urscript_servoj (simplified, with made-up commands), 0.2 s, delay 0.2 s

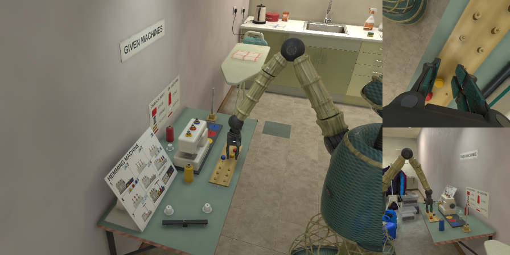R joints 154 28 -18 123 -36 -27 -77, 547 -477 805, 1 0 -100, 99 -16 1, 36. Torso joints 509. Base. Camera 921 980 1933, -7 -84 -54, -100 7 2
servoj([2.6876, 0.4806, -0.3074, 2.1530, -0.6207, -0.4625, -1.3474])
rq_move(172)
set_torso([0.509])
set_base([0.000, 0.000, 0.0000])

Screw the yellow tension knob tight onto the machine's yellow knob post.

servoj([2.7171, 0.5451, -0.3796, 2.1213, -0.6536, -0.4844, -1.4116])
set_base([0.000, 0.000, 0.0002])
